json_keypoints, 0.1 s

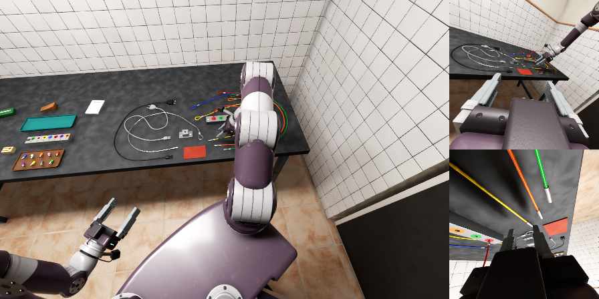R 443 -422 55, 43 33 -84, -60 80 1, 36. L 361 86 160, 43 -90 -7, -88 -44 19, 94. Camera -5 -47 817, 40 -36 -84, -66 -75 0
{"right": {"points": [391.2, -461.8, 156.0, 459.9, -444.6, 55.1, 426.0, -399.6, 55.4]}, "left": {"points": [308.7, 193.7, 168.9, 310.8, 60.9, 171.4, 410.8, 111.0, 149.2]}}

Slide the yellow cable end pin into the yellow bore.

{"right": {"points": [394.0, -458.7, 149.9, 458.5, -436.0, 49.1, 432.9, -402.2, 49.3]}, "left": {"points": [308.6, 193.9, 168.8, 310.8, 61.1, 171.4, 410.7, 111.1, 149.3]}}
